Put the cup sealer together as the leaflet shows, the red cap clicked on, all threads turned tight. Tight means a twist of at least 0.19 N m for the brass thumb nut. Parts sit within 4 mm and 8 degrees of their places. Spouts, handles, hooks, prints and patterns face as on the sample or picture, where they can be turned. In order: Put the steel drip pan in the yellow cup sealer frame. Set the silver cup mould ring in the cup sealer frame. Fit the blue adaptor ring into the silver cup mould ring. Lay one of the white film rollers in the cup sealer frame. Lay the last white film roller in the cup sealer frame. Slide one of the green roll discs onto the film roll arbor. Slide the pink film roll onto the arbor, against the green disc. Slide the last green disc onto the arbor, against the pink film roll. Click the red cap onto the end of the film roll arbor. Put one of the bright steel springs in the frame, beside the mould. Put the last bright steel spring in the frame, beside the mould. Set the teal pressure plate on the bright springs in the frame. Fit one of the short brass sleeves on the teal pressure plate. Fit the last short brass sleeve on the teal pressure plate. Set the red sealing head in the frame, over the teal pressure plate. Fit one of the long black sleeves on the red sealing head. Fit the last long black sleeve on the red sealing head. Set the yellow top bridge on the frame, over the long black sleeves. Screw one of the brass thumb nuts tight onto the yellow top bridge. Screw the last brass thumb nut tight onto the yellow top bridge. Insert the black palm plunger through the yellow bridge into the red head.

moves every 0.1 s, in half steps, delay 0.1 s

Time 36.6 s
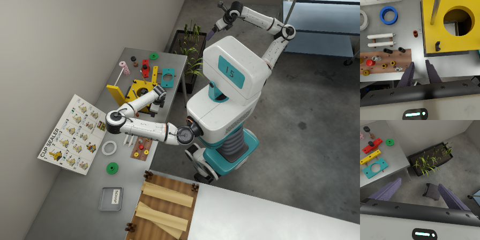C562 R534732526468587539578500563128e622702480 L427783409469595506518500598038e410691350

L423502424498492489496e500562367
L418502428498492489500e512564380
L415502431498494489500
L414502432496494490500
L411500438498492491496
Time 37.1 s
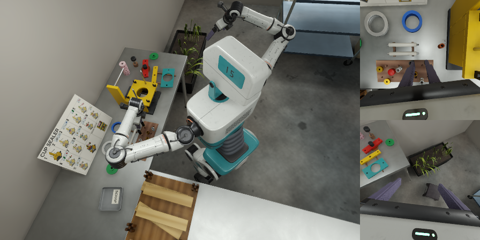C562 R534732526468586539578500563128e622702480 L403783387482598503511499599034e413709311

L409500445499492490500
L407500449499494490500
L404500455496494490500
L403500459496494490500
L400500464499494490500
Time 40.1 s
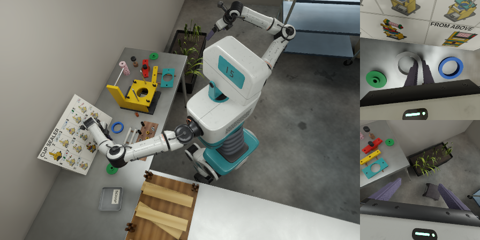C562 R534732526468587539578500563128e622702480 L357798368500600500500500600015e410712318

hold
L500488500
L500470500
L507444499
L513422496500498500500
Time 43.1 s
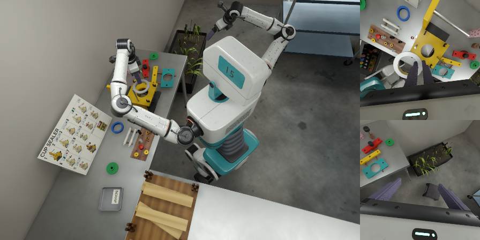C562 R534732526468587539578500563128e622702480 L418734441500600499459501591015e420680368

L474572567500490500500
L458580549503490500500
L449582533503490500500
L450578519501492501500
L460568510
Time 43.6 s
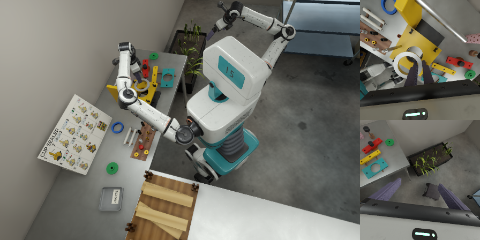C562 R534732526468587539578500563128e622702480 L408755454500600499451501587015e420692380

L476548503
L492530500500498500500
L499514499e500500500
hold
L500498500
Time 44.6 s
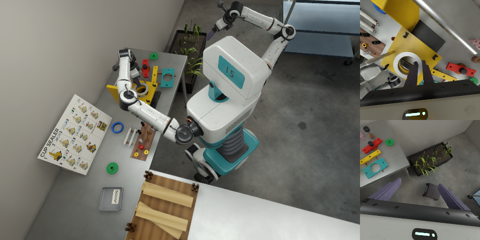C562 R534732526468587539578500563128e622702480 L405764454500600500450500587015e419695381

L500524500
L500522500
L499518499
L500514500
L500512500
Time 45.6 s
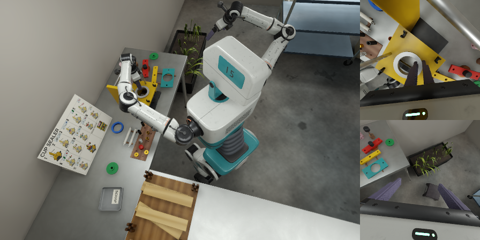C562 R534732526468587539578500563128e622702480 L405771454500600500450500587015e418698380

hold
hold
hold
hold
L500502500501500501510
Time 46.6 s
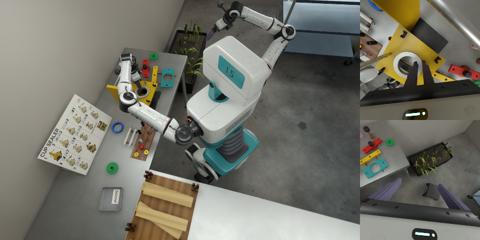C562 R534732526468586539578500563128e622702480 L405771454500600500450500587016e418698380

hold
hold
hold
hold
L500488500
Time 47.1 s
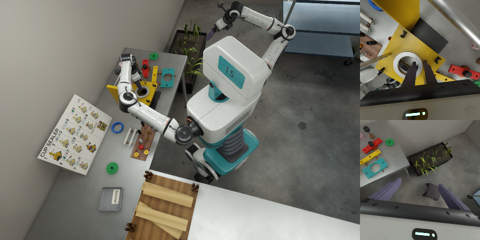C562 R534732526468587539578500563128e622702480 L405771454500600500450500587024e418698380

L499472499
L499448496
L495428491500500500510
L487414480
L479410468500500500519
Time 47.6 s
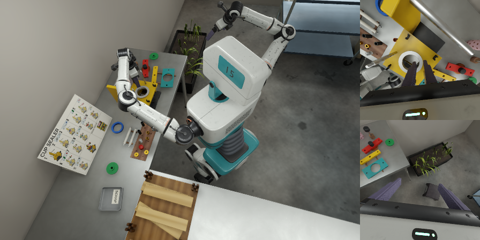C562 R534732526468587539578500563128e622702480 L404756452499600500450500587024e419692378

L471412456
L467416449500500500528
L460428439e496468457
L454442429497500500509e495474456
L447460421e490486450
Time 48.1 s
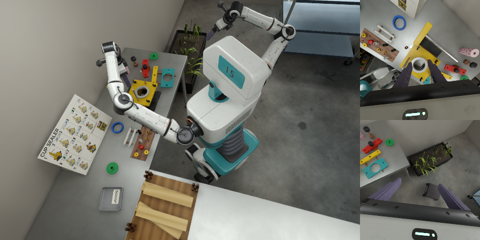C562 R534732526468586539578500563128e622702480 L394734436500600500450500587062e417684367

L446476417500500500509
L444494415500500500500
L443508414497500500510
L447526418
L451544423500500500504
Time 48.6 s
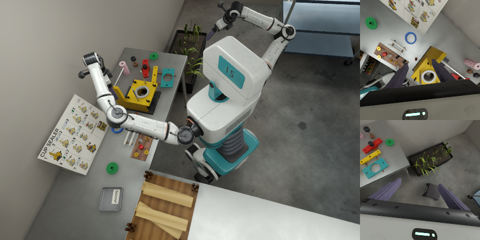C562 R534732526468586539578500563128e622702480 L379733416500600500450500587081e413685353

L458564436
L466580447500500500504
L473592462e490534460
L480596472499500501504
L486600475
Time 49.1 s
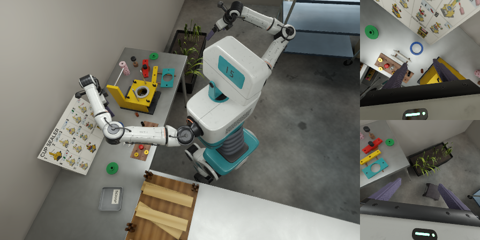C562 R534732526468587539578500563128e622702480 L370754401500600500450500587093e409694338

L486600475500500500504
L485598478
L487594480
L489584485
L492568488
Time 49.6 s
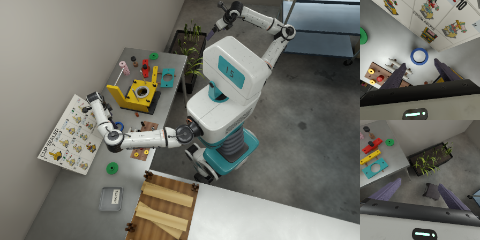C562 R534732526468586539578500563128e622702480 L366783395500600500450500587097e407706333

L495548494e499510501
L499530499
L501514501
hold
hold
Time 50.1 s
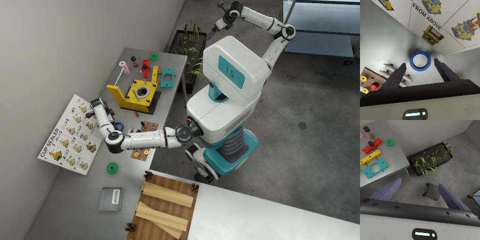C562 R534732526468586539578500563128e622702480 L365790394500600500450500587097e407708333

hold
hold
hold
L499498501
hold
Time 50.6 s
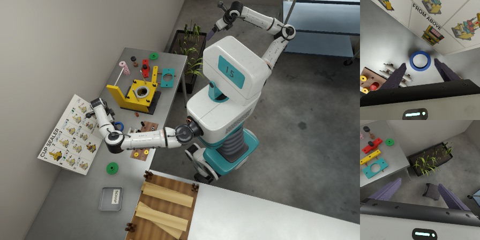C562 R534732526468587539578500563128e622702480 L365790394500600500450500587097e407708333

hold
hold
L500510500
L501520501
L501528501500498500500
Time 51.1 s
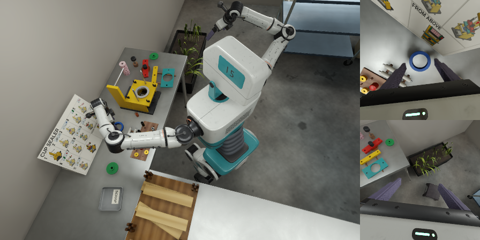C562 R534732526468587539578500563128e622702480 L365792394500600500450500587097e406709334

L501532501
L500528500
L500520500
L500510500
hold
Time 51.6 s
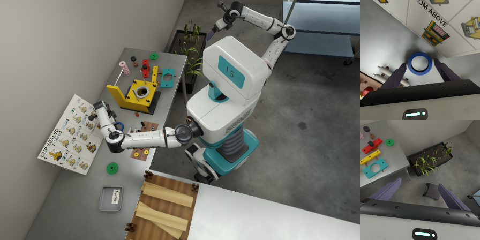C562 R534732526468587539578500563128e622702480 L365798394500600500449500586097e406711335

L500500500
L500500500500500500460
L500500500500500500460
L500500500500500500460
hold
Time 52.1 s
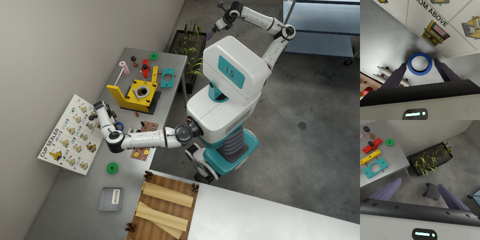C562 R534732526468587539578500563128e622702480 L365798394500600500449500586089e406711335

L500500500500500500460
L500500500500500500490
L500500500500500500490
L500500500500500500490
hold
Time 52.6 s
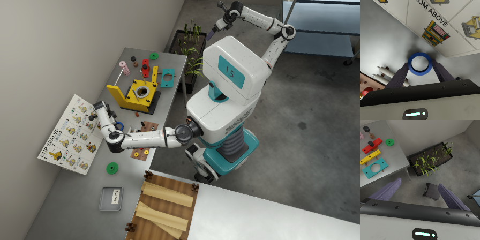C562 R534732526468587539578500563128e622702480 L365798394500600500449500586079e406711335

hold
hold
hold
L500486500
L501470499
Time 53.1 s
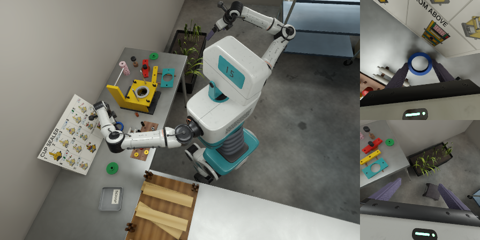C562 R534732526468587539578500563128e622702480 L365797394500600500449500586079e406710334

L509442498
L516420496
L524404494
L532398490e510466475
L534396490e511466476
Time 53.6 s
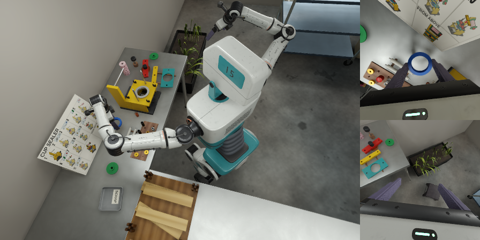C562 R534732526468587539578500563128e622702480 L370775393499600500449499586079e408704328

L536396492e511470482
L537398493e509472489
L538398495e509470495
L542400502
L550404511
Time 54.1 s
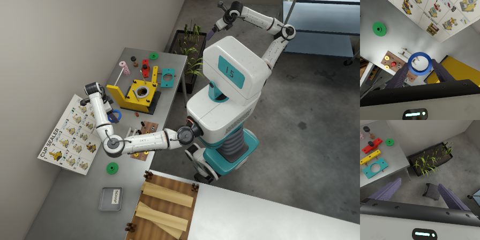C562 R534732526468586539578500563128e622702480 L381747391499600500449499586079e411696324

L558414525
L565424538
L571440554e508456544
L573456566e510456550
L575474573e510462556
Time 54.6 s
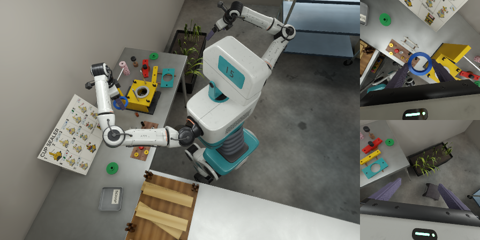C562 R534732526468587539578500563128e622702480 L399728403499600499449500586079e413685334

L573486580e511468563
L571498584
L568506587
L560520589
L546534588
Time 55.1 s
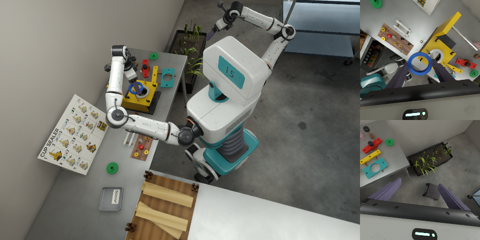C562 R534732526468587539578500563128e622702480 L418728426499600499449500586079e417678354

L520556582e510508570
L495574572e504520558
L471586554
L453588538
L451582523
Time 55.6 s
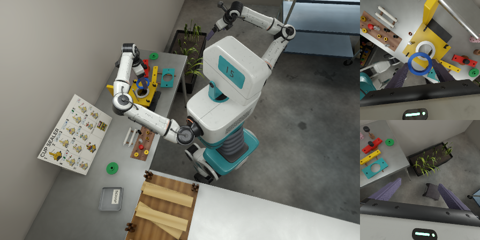C562 R534732526468586539578500563128e622702480 L418746443500600499450501586079e418683367

L457572512
L474554505
L490536501
hold
L500504500
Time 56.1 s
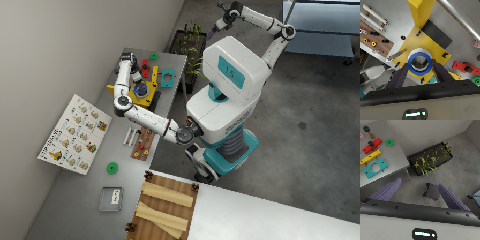C562 R534732526468586539578500563128e622702480 L410761445500600500450500586079e415692371

hold
hold
L499510499
L499522499501502501500
L499528499
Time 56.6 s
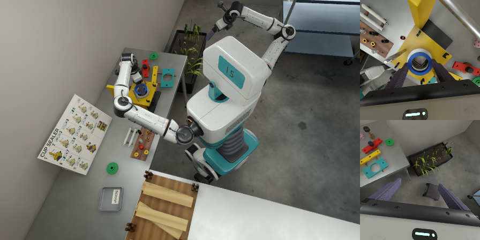C562 R534732526468587539578500563128e622702480 L410763445499600500450499587079e415693370

L501526499
L500522500
L500518500
L500510500
hold
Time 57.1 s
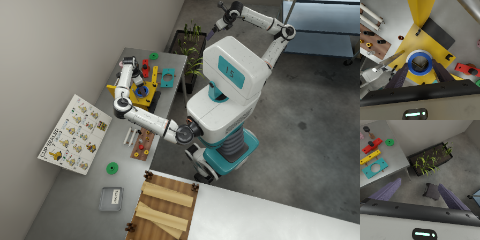C562 R534732526468587539578500563128e622702480 L410769445499600500450499587079e414695370

hold
L500500500500500500514
hold
hold
hold
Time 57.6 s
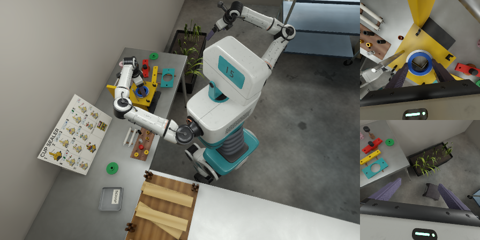C562 R534732526468587539578500563128e622702480 L410769445499600500450499587082e414695370

hold
hold
hold
hold
L500490500
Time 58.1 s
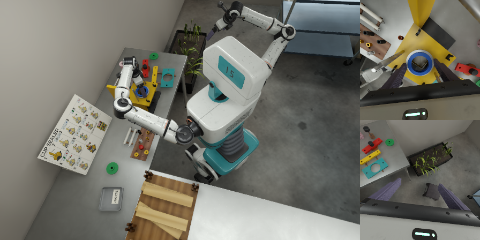C562 R534732526468587539578500563128e622702480 L410769445499600500450499587093e414695370

L499476499500498500496
L496456487500496500500e503474486
L493448469500492500482
L487466439500482500500
L480494413499472499475
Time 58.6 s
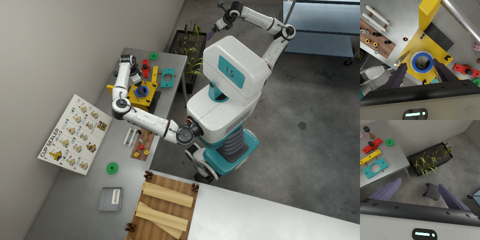C562 R534732526468586539578500563128e622702480 L409760440499600501446499584079e414691367

L478514401499470499500
L479524403499470499490
L479532406499468499500
L480538407499468499491
L480540407500470500500e501526415
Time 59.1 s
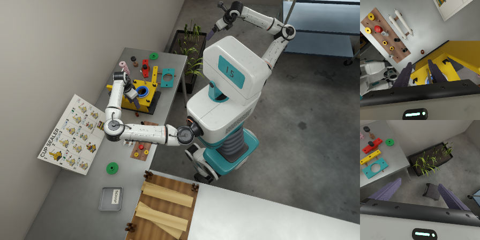C562 R534732526468587539578500563128e622702480 L402766411500600500422500562046e409695337

L479540408500470500490e507528415
L480540410499470499500
L480542410497470500491
L480540410497472500500
L480540413499472499496
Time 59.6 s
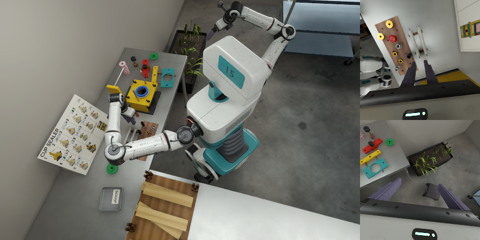C562 R534732526468587539578500563128e622702480 L396777386500600500407500538027e412706313

L485542433500478500500
L489544456499486501500
L495538477497492500500
L499528493
L500516500500500500500
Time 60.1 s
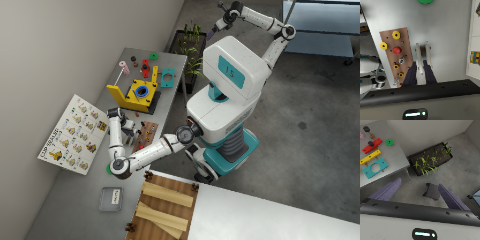C562 R534732526468587539578500563128e622702480 L394788375500600499403500526023e416713304

hold
hold
hold
L500510500
L500522500
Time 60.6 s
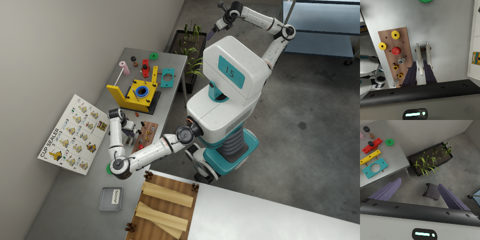C562 R534732526468586539578500563128e622702480 L394789375500600500403500526023e416713304

L500534500
L500540500
L500534500e496512501
L500524500e500510500
L500512497
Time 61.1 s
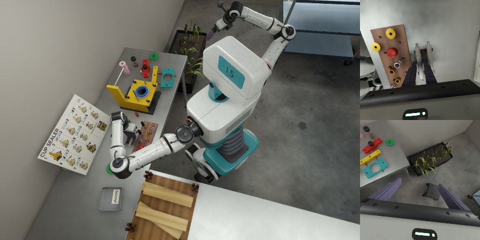C562 R534732526468587539578500563128e622702480 L394798375500600499403500526023e415714306

hold
L500500500
L500500500500500500477
L500500500
hold
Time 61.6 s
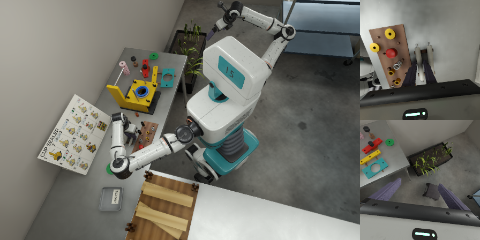C562 R534732526468586539578500563128e622702480 L394799375500600499403500526023e415715305

hold
hold
hold
hold
hold
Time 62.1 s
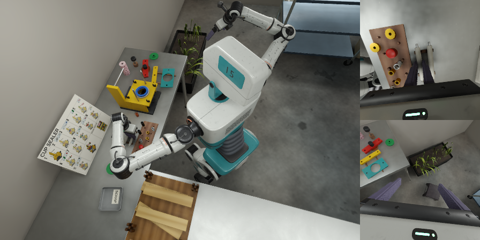C562 R534732526468587539578500563128e622702480 L394799375500600499403500526015e415715305

L499488501
L500472503
L499450514
L500432527
L498422548
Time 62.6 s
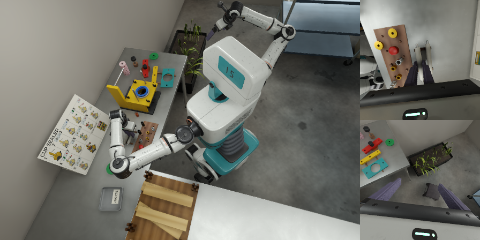C562 R534732526468587539578500563128e622702480 L394788378500600500403500526015e414713307

L497422562
L497420568
L498420569
L498422569e487454566
L497422568e493452566
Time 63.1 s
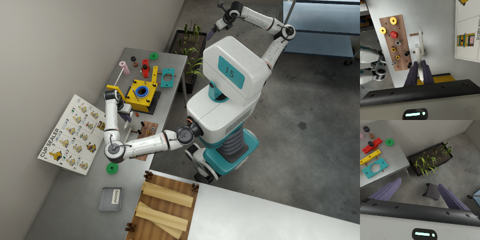C562 R534732526468586539578500563128e622702480 L393767397500600499403500526015e409702324

L497420568e497454568
L497422571
L497424573
L497428573
L496440582
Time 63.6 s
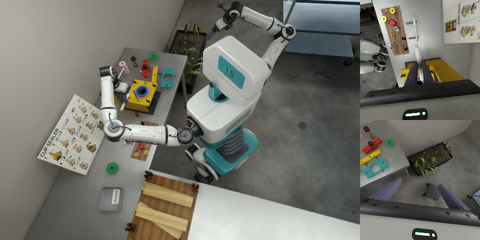C562 R534732526468586539578500563128e622702480 L393745416501600499403501526015e410691345

L496458590
L496490596
L496520596
L493550587
L494568573
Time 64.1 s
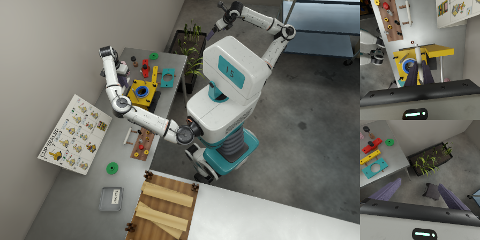C562 R534732526468587539578500563128e622702480 L392745442501600499403501526015e417690373

L495574554
L496568537
L496550517
L498532504
L500516500
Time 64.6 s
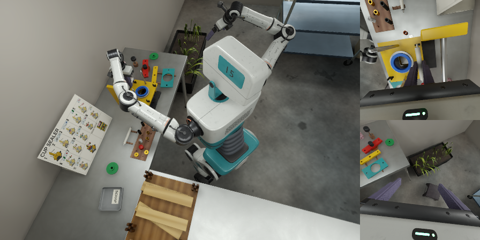C562 R534732526468587539578500563128e622702480 L392760450500600499403500526015e418698380

L500506500
hold
hold
L499510499
L500520497499498501500
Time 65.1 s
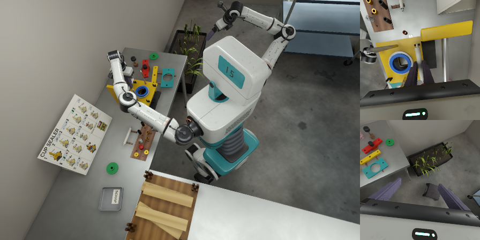C562 R534732526468586539578500563128e622702480 L392762450500600500403500526015e418699380

L500526497
L500526500
L500524500e499504499
L500518500
L500508500
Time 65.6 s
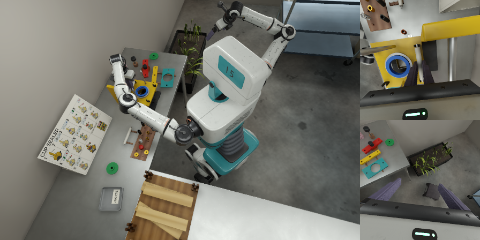C562 R534732526468587539578500563128e622702480 L392769450499600499403500525015e417701380

hold
L500500500
hold
L500500500500500500514
hold
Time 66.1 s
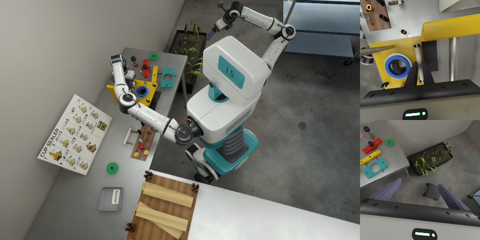C562 R534732526468587539578500563128e622702480 L392769450499600499403500525015e417701380

hold
hold
hold
hold
hold
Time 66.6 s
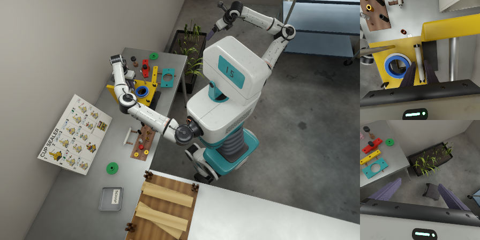C562 R534732526468587539578500563128e622702480 L392769450499600499403500525029e417701380

hold
L500488500
L499470499
L500444494
L501424489
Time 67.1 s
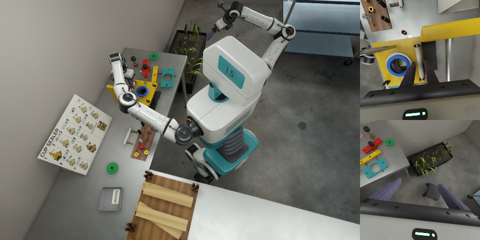C562 R534732526468587539578500563128e622702480 L392763450499600499403500525029e418698380

L498408477
L496402466
L495402456
L497406449
L496420436
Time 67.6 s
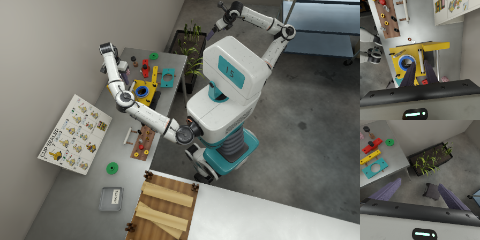C562 R534732526468587539578500563128e622702480 L391736440499600499403500525029e418687372

L494442422
L493482409e479490406
L492522405e474508394
L493556412
L494574422
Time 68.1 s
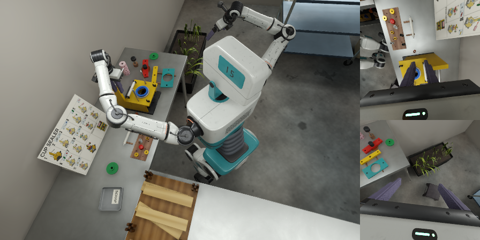C562 R534732526468586539578500563128e622702480 L388735416499600499403499525029e412686347

L495582429
L495582432501500499503
L493582433
L493584433
L496584433
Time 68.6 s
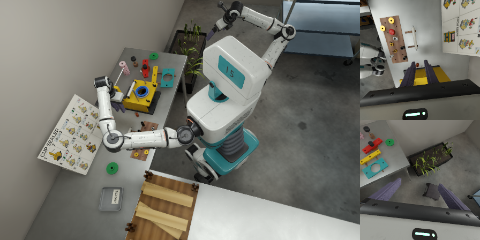C562 R534732526468587539578500563128e622702480 L386758397499600500403499525032e409700326

L496582433
L494582435
L494582437
L497574449
L497564464
